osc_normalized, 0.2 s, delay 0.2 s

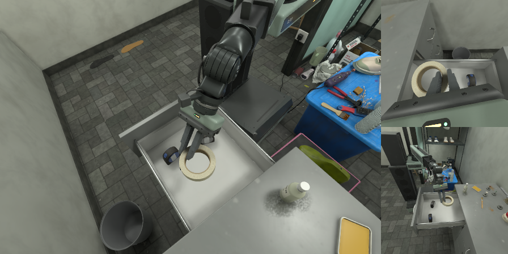R 247 -721 857, 6 -61 -79, -99 -10 0, 19. Camera 439 -821 1351, -42 29 -86, 69 72 -10

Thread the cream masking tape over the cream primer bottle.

[0.000, 0.000, 0.125, 0.000, 0.000, 0.000, 0.99]
